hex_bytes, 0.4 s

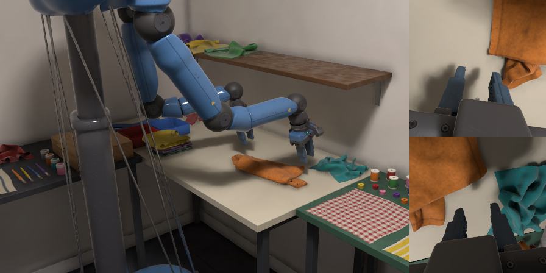R 344 684 1609, 23 96 15, 68 -27 69, 36. L 142 685 1819, 23 96 15, -68 27 -68, 36. Base. Camera 766, -2 34 94, 100 5 0

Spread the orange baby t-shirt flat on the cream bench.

80A7CE8B88008008009D27F68338B88008008009D4800800800
